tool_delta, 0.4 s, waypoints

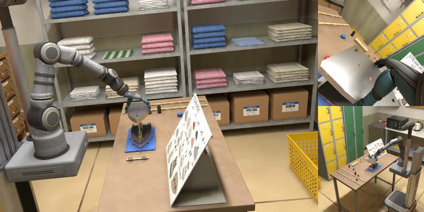R -160 574 1441, 2 100 -1, 100 -2 -1, 81, tips 13 -15 100, 18 100 97, 3 99 100. Base. Camera 728, -3 36 93, 100 9 0

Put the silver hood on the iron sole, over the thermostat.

R500500514500500500499t501520505i499490504m500489502 B500500500
